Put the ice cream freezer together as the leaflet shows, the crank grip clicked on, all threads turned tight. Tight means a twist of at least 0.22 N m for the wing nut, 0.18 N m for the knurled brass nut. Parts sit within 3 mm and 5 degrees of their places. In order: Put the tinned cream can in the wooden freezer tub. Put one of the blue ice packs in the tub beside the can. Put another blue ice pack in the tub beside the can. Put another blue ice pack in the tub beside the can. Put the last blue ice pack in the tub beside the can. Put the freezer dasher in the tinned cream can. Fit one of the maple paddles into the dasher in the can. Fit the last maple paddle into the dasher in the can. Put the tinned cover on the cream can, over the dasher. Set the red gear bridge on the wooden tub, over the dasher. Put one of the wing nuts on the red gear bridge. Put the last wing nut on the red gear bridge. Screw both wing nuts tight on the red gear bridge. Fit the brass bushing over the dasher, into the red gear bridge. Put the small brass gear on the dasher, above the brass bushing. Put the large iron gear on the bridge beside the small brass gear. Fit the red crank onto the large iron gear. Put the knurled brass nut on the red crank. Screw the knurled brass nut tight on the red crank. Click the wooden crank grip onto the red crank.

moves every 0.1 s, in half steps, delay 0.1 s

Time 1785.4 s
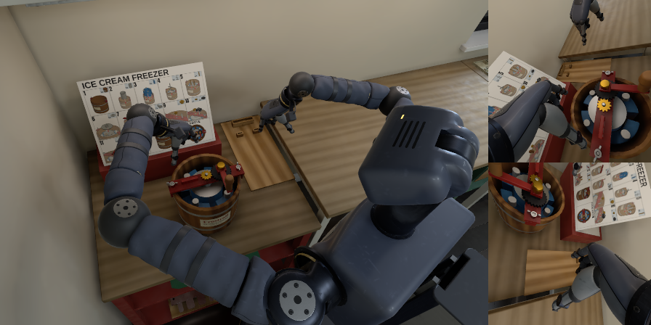C551 R541692446529595507407527524068t515490624i515602625m506544574r490540566l479539560e628652443 L468687414510599489447496416069t515510623i515396624m506456574r491460566l479461560e455632322

L535494492498538501500
R500498500 L537494492498538501500e512498523
L539494491499538503500e512496523
L539494489501536502500e510494518
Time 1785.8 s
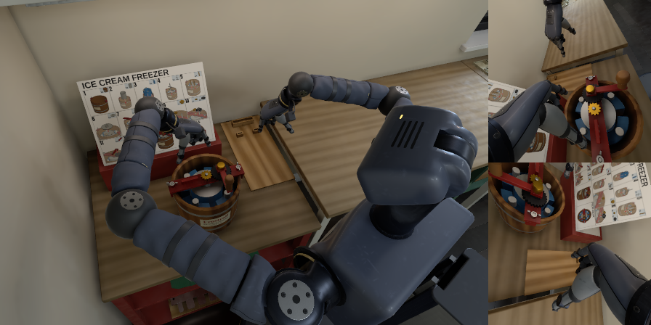C551 R541692446529595507407527524068t515490624i515602625m506544574r490540566l479539560e628652443 L477686412505599486423495436069t515510623i515396624m506456574r491460566l479461560e458632328

L542498488501536502500e509500520
L542498488501538502500e510502518
L544498487501538502500e511500520
L544500487501538502500e511502520
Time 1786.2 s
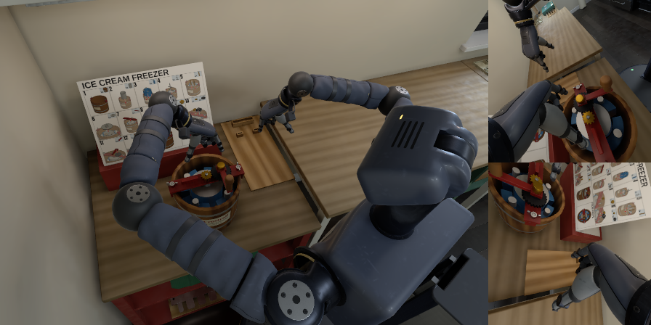C551 R541692446530595507407527524068t515490624i515602625m506544574r490540566l479539560e628652443 L484686410500599486410494457069t515510623i515396624m506456574r491460566l479461560e459632331

L544500487501538502500e511502521
L545504485500536500500e511502521
L544502485500536500500e513500519
L544504485501538502500e515496518
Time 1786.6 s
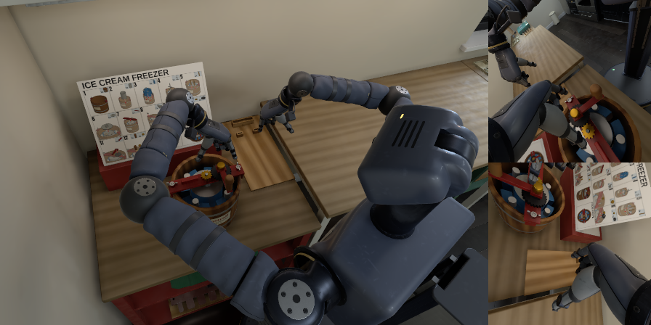C551 R541692446529595507407527524068t515490624i515602625m506544574r490540566l479539560e628652443 L494686407495599487402493484069t515510623i515396624m506456574r491460566l479461560e462632335

L546502487501538502500e515498520
L548502486501538502500e516500522
L545504485501536502500e516500522
L544504485501536502500
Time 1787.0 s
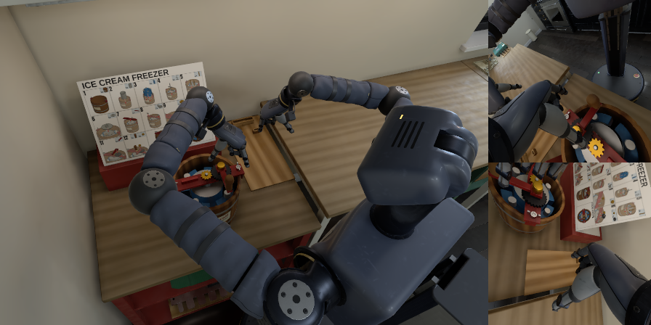C551 R541692446529595507407527524068t515490624i515602625m506544574r490540566l479539560e628652443 L504687404490599490401491512069t515510623i515396624m506456574r491460566l479461560e465632339

L544504485501538502500
L542508486501538502500
L538512487501536502500
L532520487500530500500
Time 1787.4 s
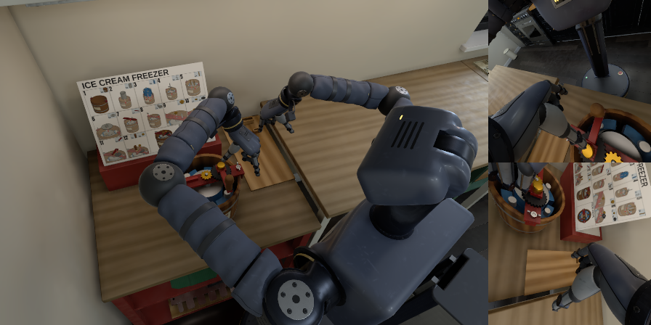C551 R541692446529595507407527524068t515490624i515602625m506544574r490540566l479539560e628652443 L512688401486599494408490539069t515510623i515396624m506456574r491460566l479461560e469633344

L525528487500522500500e510504511
L515540489
L509546490
L504552492500500500500
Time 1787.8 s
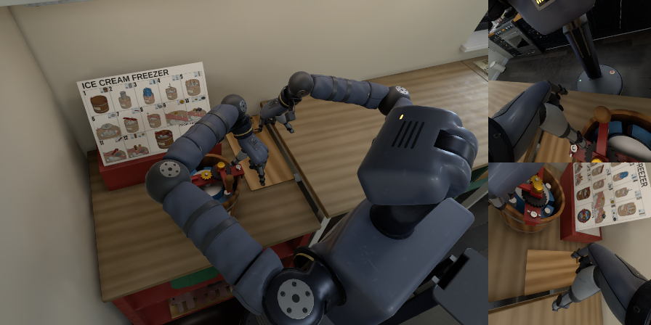C551 R541692446529595507407527524068t515490624i515602625m506544574r490540566l479539560e628652443 L517695398485599496414489551069t515510623i515396624m506456574r491460566l479461560e471634347

L500552494
L498550494
L500542494e497520497
L501524496e501508502
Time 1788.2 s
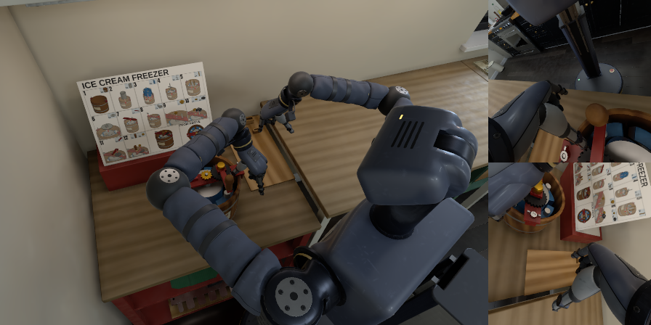C551 R541692446529595507407527524068t515490624i515602625m506544574r490540566l479539560e628652443 L517706397485599496415489551069t515510623i515396624m506456574r491460566l479461560e470641347

L500508500
L500500500
hold
L500502500
L501514502
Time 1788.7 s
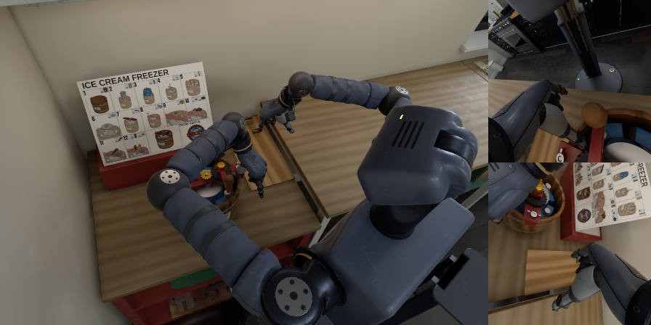C551 R541692446529595507407527524068t515490624i515602625m506544574r490540566l479539560e628652443 L517708397485599496414489551069t515510623i515396624m506456574r491460566l479461560e470642347

L501528502502500499500
L501536502
L499538503
L498536501
